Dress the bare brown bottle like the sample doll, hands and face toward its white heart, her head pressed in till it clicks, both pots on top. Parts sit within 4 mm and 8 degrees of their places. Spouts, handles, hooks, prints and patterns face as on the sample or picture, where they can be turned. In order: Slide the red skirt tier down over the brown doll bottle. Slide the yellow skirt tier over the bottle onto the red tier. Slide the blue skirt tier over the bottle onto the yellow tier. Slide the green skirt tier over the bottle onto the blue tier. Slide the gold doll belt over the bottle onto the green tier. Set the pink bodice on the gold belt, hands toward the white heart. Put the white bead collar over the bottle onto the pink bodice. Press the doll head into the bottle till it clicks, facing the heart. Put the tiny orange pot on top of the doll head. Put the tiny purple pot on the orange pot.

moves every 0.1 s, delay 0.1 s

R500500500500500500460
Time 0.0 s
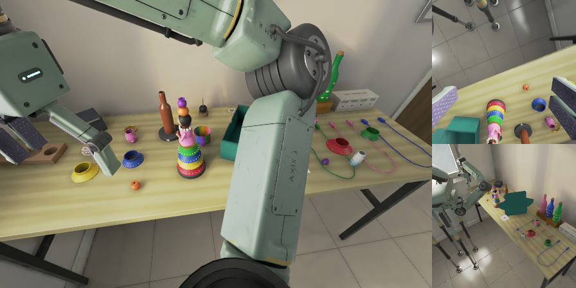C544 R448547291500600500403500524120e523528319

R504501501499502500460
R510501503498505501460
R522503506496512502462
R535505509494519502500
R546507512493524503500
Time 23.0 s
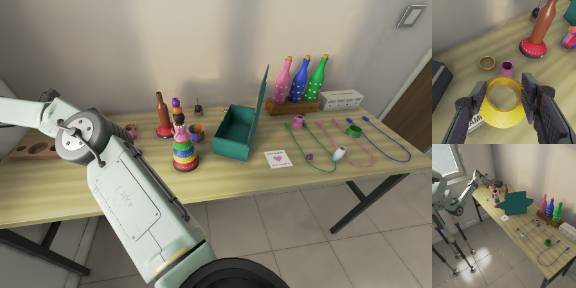C544 R385600384544566561584494446050e442560313

R531468529501502499500
R534467527501503499500
R535468525501504500500
R538469523501505500500
R539471521501506500500
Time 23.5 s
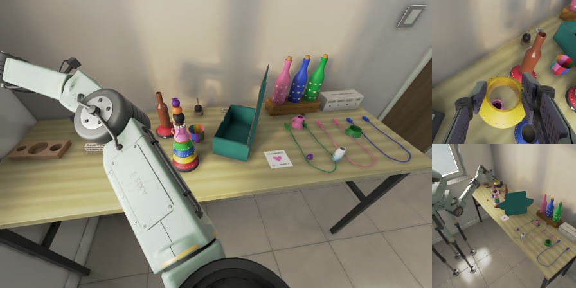C544 R402583399547565559581494442050e451552318

R543472521500507499500
R543475520500508499500
R545480520500510500500
R546486519500512501500
R543496517499512501500
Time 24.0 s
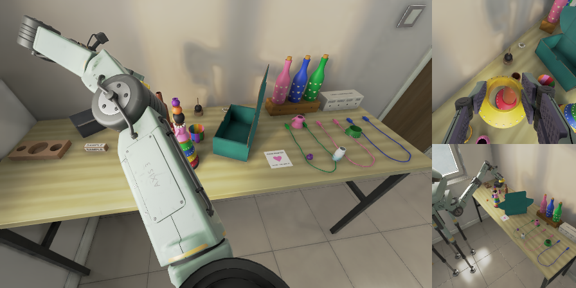C544 R425570410556565551571494430050e459547321

R537505514499510500500
R524511509500506500500
R512512504500503500500
R502508501
hold
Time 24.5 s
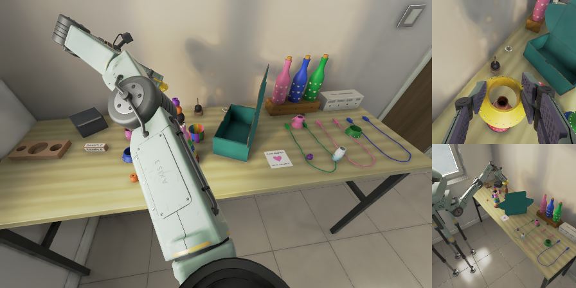C544 R439573415561566543562494422050e463549325

hold
hold
R501504500
R501511500
R501522500
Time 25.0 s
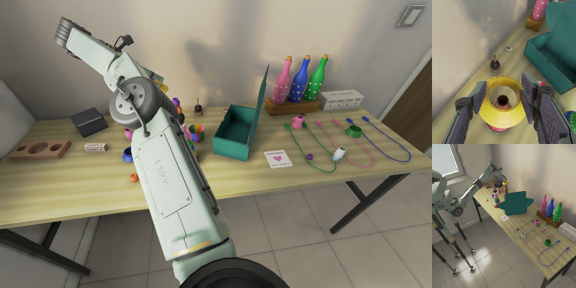C544 R439575415561566543562494422050e464549325

R500531500
R500538500
R500541500
R500541500
R500542500
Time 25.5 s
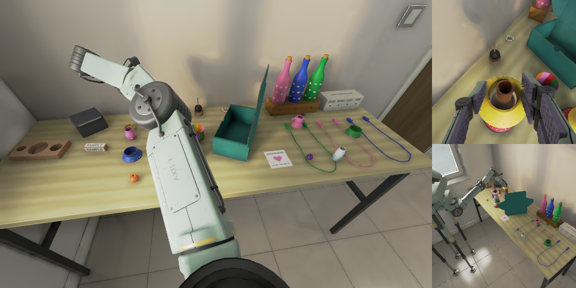C544 R439593415561566543562494422050e470554329

R500540500
R500540500
R500534500
R500527500
R500518499
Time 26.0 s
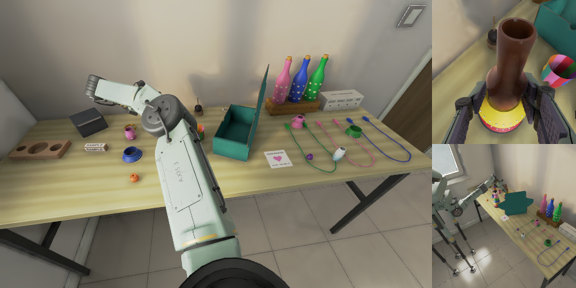C544 R439612415561566543562494422050e472562332

R500512499
R500506500
hold
hold
R500501500500500500518
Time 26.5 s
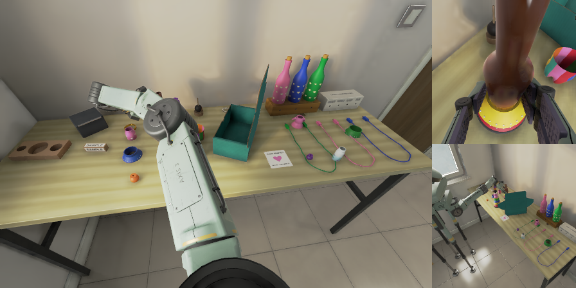C544 R439617415561566543562494422050e472565333

hold
hold
hold
R500499500
hold
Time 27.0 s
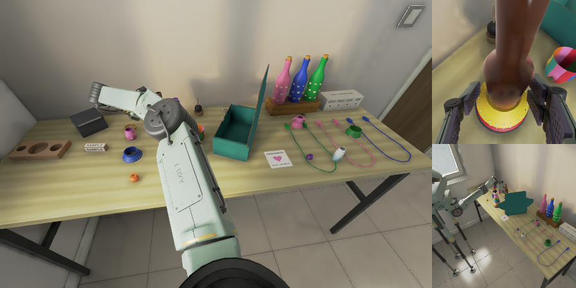C544 R439617415561566543562494422068e472565333

hold
R497496498
R493491495
R487483489
R481477485
R475470480
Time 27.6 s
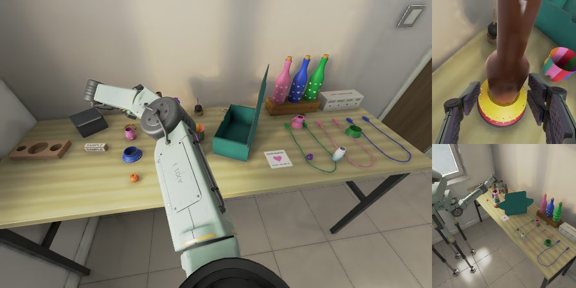C544 R436613413561566543562494422068e471563332

R473470475
R474480466501497499500
R479494459502496498504
R487503454501499498500e507485498
R490506452499503500500
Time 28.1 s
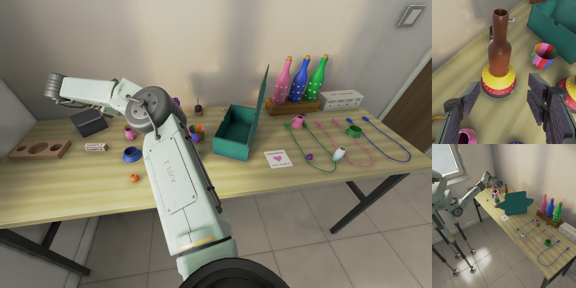C544 R424602397560565547565494424070e467555329

R482507457498506502500
R472510465497507503500e474507490
R472520477497506502500e470510488
R480527488498504501500
R490525495499502501500
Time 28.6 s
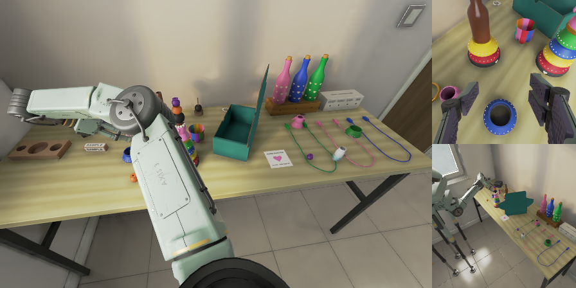C544 R413607378562567540559494419072e460555325

R496517498
R499507500
R500503500
hold
hold
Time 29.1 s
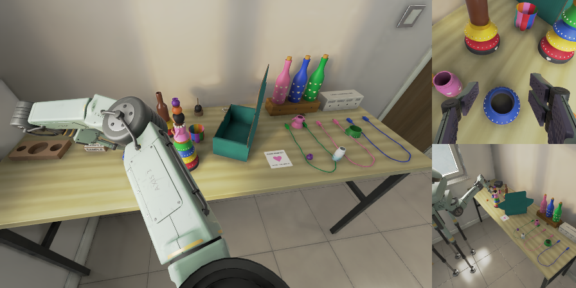C544 R410615376562568539557494418072e457559324

R500506500
R500513500
R500522500
R500526500
R500524500
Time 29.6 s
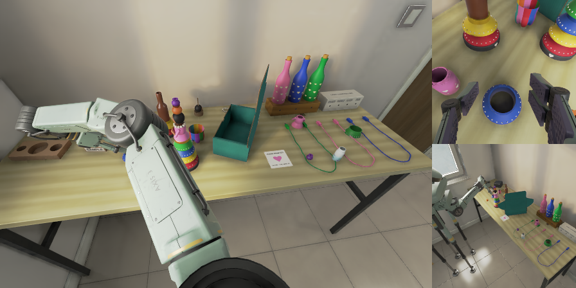C544 R410620376562568539557494418072e457562325

R500517500
R500508500
R500503500
hold
R500500500500500500471
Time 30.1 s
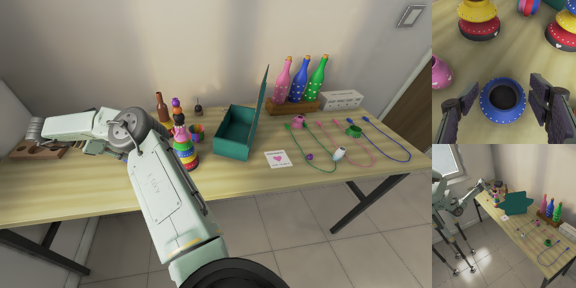C544 R410628376562568539557494418072e456566326

hold
hold
hold
hold
hold
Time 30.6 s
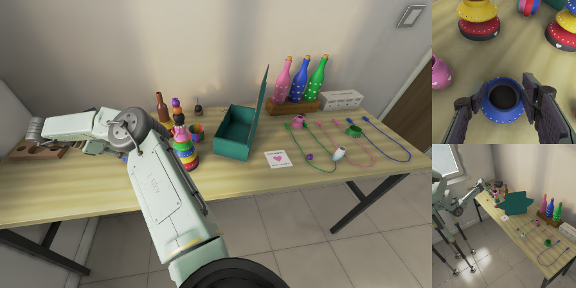C544 R410628376562568539557494418052e456566326

hold
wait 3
R500494500
R500487500
R500474501
R502464503
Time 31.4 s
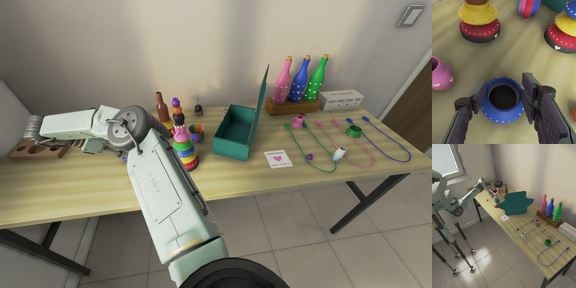C544 R410626376562568539558494418051e456564325

R505455508500501500500
R509453514499502501500
R512452520499503501500
R515453524
R515456526
